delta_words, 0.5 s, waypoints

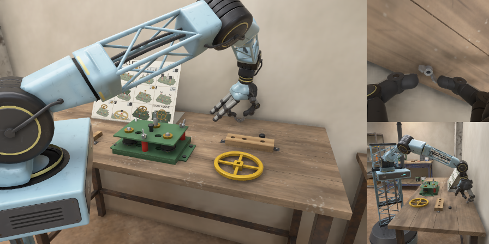R 256 477 1153, -3 98 21, -99 1 -16, 32, tips 0 -28 157, 30 125 157, 0 27 160, -30 123 158. Base. Camera 510, 0 40 92, 100 1 0

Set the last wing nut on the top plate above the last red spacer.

R left 1 down 20 open 1t500500500i500500500m500500500r500501499 B500500500
